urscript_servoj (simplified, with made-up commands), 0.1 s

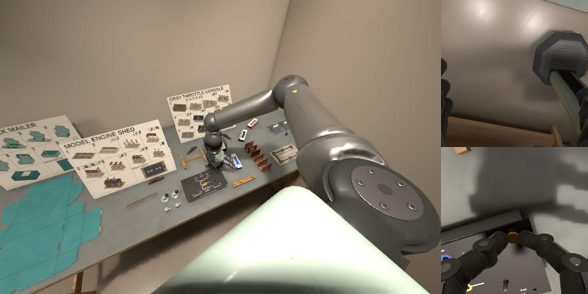R joints 89 44 -120 97 -61 -5 -104, 503 -279 57, 0 -2 -100, -40 -92 2, 9, tips 0 -16 144, 23 92 138, 0 11 146, -23 93 137. L joints 12 146 -25 128 -48 38 -146, 317 483 384, 0 0 -100, 0 -100 0, 126, tips 0 76 145, 23 -74 147, 0 -74 147, -23 -74 147. Torso joints 866. Base. Head -34 49. Camera 119 -45 740, 54 -37 -75, -57 -82 0
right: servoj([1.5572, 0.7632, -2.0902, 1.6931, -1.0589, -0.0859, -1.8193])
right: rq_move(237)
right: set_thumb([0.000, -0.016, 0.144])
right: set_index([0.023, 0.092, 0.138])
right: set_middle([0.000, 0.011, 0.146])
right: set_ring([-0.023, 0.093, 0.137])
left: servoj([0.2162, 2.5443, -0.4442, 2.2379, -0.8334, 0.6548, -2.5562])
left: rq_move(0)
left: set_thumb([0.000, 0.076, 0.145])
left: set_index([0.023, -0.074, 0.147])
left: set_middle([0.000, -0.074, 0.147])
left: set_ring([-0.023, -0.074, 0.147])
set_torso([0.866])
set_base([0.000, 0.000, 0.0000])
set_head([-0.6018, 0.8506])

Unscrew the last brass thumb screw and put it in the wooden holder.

right: servoj([1.5957, 0.7495, -2.1512, 1.7059, -1.0195, -0.0734, -2.2547])
right: rq_move(255)
right: set_thumb([0.000, -0.011, 0.142])
right: set_index([0.023, 0.090, 0.140])
right: set_middle([0.000, 0.002, 0.142])
right: set_ring([-0.023, 0.088, 0.140])
left: servoj([0.2171, 2.5444, -0.4453, 2.2377, -0.8335, 0.6551, -2.5572])
set_base([0.000, 0.000, -0.0002])
